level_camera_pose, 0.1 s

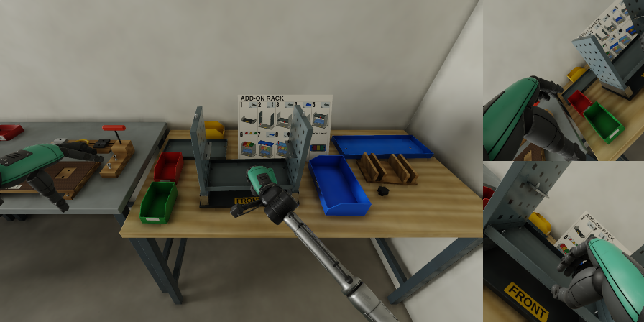R 35 510 495, -9 85 52, -23 -52 82, 22, tips 15 28 124, 21 65 126, 4 65 125, -13 65 121, -27 67 110. L -344 320 323, 11 93 36, -29 38 -88, 96, tips 15 12 123, 21 -106 124, 4 -106 125, -13 -107 122, -28 -104 102. Base. Head 0 38. Camera 634, 0 64 77, 100 0 0
R509627374491585552477448582022t500500500i500500500m500500500r500500500l500500500 L414580331511593536471538412096t500500500i500500500m500500500r500500500l500500500 B500500500 E500500

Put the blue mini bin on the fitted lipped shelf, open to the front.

R509625368491585552477448582022
